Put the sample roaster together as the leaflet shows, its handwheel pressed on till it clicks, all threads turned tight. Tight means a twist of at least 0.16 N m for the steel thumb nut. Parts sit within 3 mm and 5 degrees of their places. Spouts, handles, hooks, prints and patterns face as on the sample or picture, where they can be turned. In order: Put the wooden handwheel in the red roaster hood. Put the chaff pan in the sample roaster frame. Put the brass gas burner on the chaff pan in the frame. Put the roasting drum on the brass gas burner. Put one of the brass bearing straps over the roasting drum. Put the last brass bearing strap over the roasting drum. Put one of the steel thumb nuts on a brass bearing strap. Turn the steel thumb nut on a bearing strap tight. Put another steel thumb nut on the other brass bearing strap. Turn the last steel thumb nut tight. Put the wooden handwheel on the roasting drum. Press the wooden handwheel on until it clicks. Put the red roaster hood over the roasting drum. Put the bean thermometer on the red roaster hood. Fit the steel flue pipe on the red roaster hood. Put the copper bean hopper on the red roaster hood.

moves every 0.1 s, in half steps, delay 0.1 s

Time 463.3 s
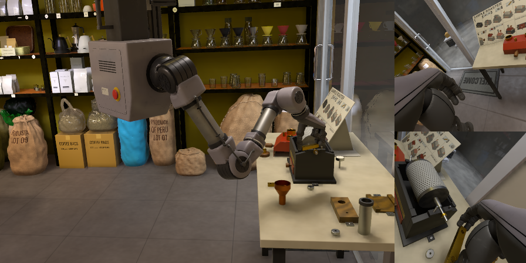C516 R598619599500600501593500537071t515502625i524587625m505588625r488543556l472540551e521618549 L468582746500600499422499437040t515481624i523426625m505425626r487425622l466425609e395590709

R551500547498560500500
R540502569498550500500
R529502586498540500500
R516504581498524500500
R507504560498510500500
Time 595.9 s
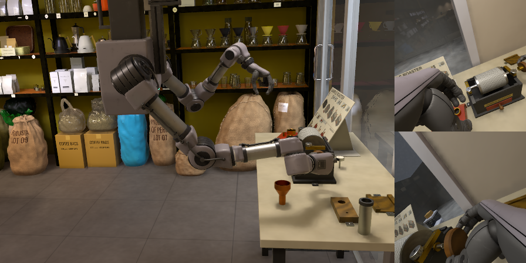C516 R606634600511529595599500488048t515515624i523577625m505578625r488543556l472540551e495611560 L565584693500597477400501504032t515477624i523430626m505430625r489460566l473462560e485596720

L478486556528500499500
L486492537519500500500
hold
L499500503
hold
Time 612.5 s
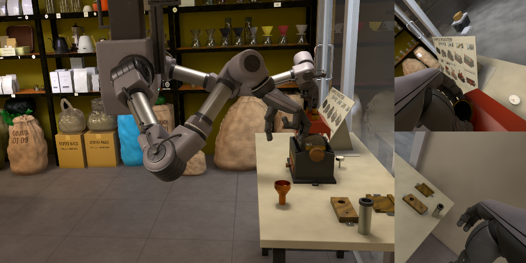C516 R553581502500600500600500497067t515506624i524587625m505588626r489540566l473538559e472589486 L616600663497599489452489413036t514480625i523430625m505429625r488458556l472461551e526570647

L502536500
L502528500
L502514502t506454480m500522492
L502504502
hold
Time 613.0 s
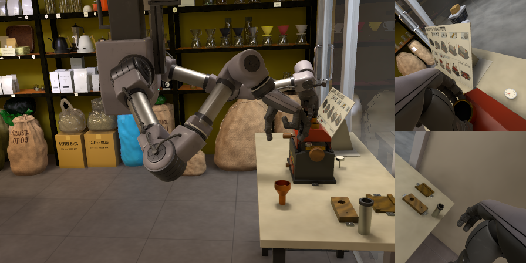C516 R553581502500600500600500497067t515506624i524587625m505588626r489540566l473538559e472589486 L616610663496599485453485413036t514480625i523430625m505429625r488457555l472460551e525572648

L500494500496500501500
hold
hold
hold
hold
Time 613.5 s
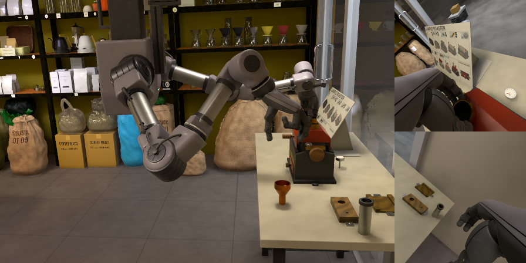C516 R553581502500600500600500497067t515506624i524587625m505588626r489540566l473538559e472589486 L616611663496599485453485413036t514480625i523430625m505429625r488457555l472460551e525573648

L504492501
hold
L504492501
hold
hold
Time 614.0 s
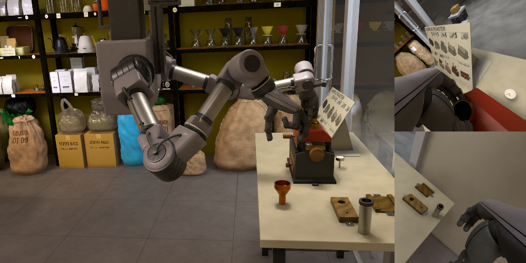C516 R553581502500600500600500497067t515506624i524587625m505588626r489540566l473538559e472589486 L616610663496599485453485413036t514480625i523430625m505429625r488457555l472460551e526572648

hold
L500494502
L498496502498500498500
L497500503
L498504502
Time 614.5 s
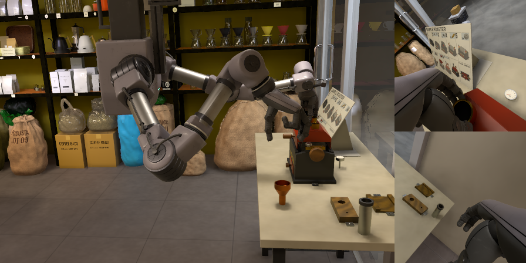C516 R553581502500600500600500497067t515506624i524587625m505588626r489540566l473538559e472589486 L616611663497599485453486413036t514480625i523430625m505429625r488457555l472460551e525573648

L502504502
hold
L502496500
L502496500
hold
L502494500t507454479
L502488500
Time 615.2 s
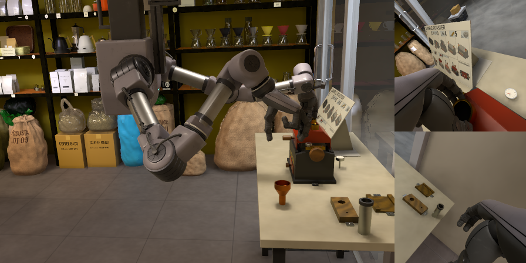C516 R553581502500600500600500497067t515506624i524587625m505588626r489540566l473538559e472589486 L616612663497599485453486413036t514480625i523430625m505429625r488457555l472460551e525575648

L504484499
L504484499
L502488500
hold
hold
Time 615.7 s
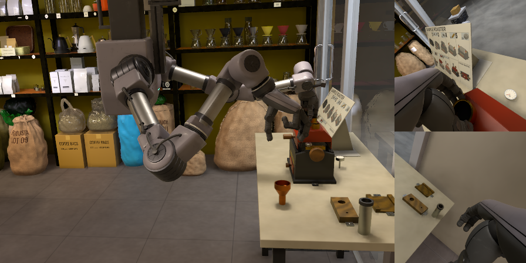C516 R553581502500600500600500497067t515506624i524587625m505588626r489540566l473538559e472589486 L616610663497599485453486413036t515480625i523429625m505429625r488457555l472460551e525574648

hold
L502494502498500502500
L501496504
L501498504
L500502502
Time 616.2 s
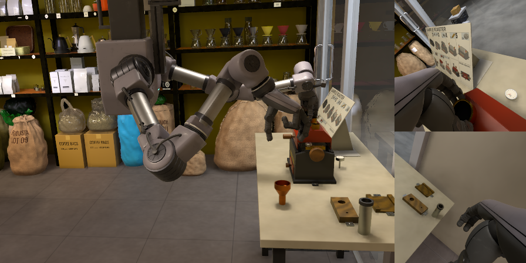C516 R553581502500600500600500497067t515506624i524587625m505588626r489540566l473538559e472589486 L616611663497599486453486413036t515480625i523429625m505429625r488457555l472460551e525574648

L502504500
hold
hold
Lm500520493
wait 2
L498496502496502501500
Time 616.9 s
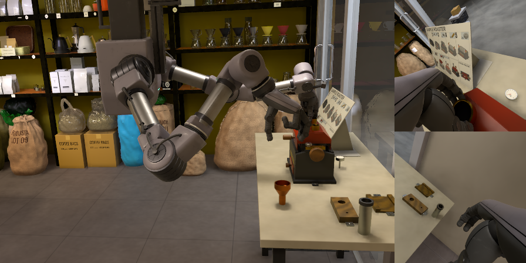C516 R553581502500600500600500497067t515506624i524587625m505588626r489540566l473538559e472589486 L616611663497599486453487413036t515481625i523430625m505430625r488457555l472460551e525574648

L498492502
hold
L502492500
L502492500
hold
hold
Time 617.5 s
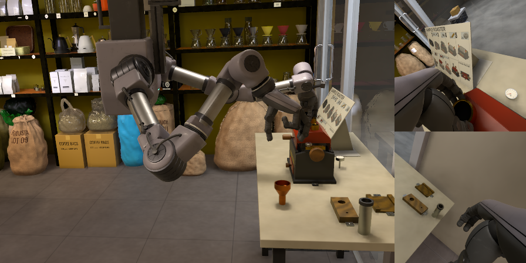C516 R553581502500600500600500497067t515506624i524587625m505588626r489540566l473538559e472589486 L616611664497599486452486413036t515481625i523430625m505429625r488457555l472460551e525575648

L502492502496500501500
L504490501494500501500
hold
L504496501
L502504500496500501500
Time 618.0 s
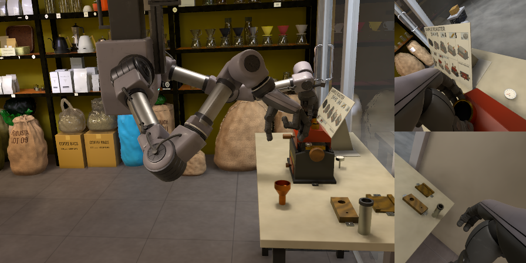C516 R553581502500600500600500497067t515506624i524587625m505588626r489540566l473538559e472589486 L616611663497599485452485414036t515481625i523430625m505429625r488457555l472460551e525574648

hold
L500498502
L502494502
hold
L502498500500500500500t505456483i498520494m500518494
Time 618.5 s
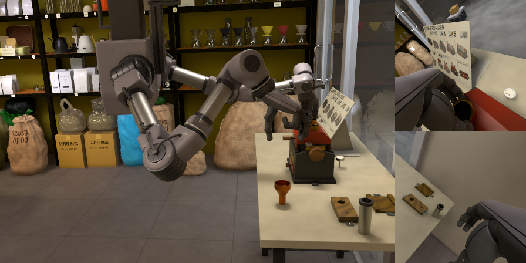C516 R553581502500600500600500497067t515506624i524587625m505588626r489540566l473538559e472589486 L616612663497599484452485414036t515481625i523430625m505429625r488457555l472460551e525575649

L502500500t502479495i499509498m500509498
L502504500t500501500i500499500m500501500
L502500502m500499500
Li500499500
L500500500t500499500i500499500m500499500
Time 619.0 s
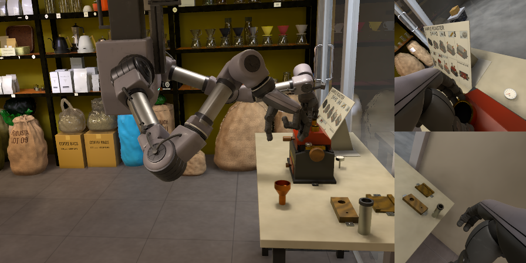C516 R553581502500600500600500497067t515506624i524587625m505588626r489540566l473538559e472589486 L616613663498599485452486414041t515484625i523429625m505428625r488457555l472460551e524575648

L500498500t500500499i500498500m500498500
Lt501503499i501495500m500494500r500501502l500501501
Lt501506499i501491500m500491500r500501505l500501504
Lt500507500i501490500m500490500r500501505l501502505
Lt500503500m500494500r500501505l501502506
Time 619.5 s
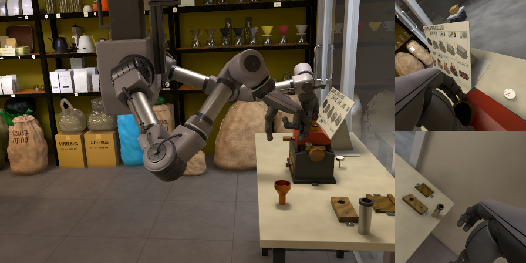C516 R553581502500600500600500497067t515506624i524587625m505588626r489540566l473538559e472589486 L616612663497599484452485414052t515488624i523421625m505420625r488458559l473461553e525575649

Li500498500m500498500r500501505l500501504
Lt500498500i500501500m500501500r500501504l500500503
L498502500m500502500r500501503
Lr500501502l500500501
L498502500
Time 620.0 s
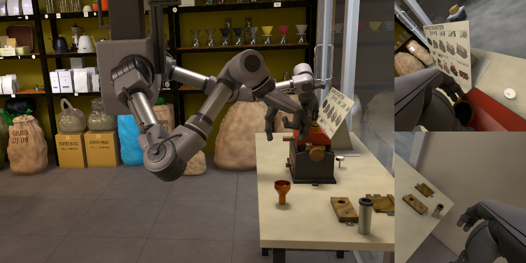C516 R553581502500600500600500497067t515506624i524587625m505588626r489540566l473538559e472589486 L616613663497599484452485414056t515489624i524418625m505418625r489459565l473462559e525575649

hold
hold
L500478500
L498458500
L495444507500504500500
